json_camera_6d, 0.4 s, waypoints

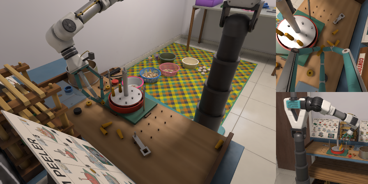R -164 31 736, 47 83 28, -65 55 -52, 9, tips 0 -13 198, 8 5 198, -9 6 198. Base. Camera 567, -2 -80 -60
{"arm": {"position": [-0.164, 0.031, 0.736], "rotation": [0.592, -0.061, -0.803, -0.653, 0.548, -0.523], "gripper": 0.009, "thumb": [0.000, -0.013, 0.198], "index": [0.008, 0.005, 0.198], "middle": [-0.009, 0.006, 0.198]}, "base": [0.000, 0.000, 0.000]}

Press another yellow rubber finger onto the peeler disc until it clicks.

{"arm": {"position": [-0.115, -0.018, 0.738], "rotation": [-0.091, 0.599, -0.795, -0.822, 0.405, 0.400], "gripper": 0.000, "thumb": [0.000, -0.003, 0.196], "index": [0.003, 0.000, 0.196], "middle": [-0.001, -0.004, 0.194]}, "base": [0.000, 0.000, 0.000]}
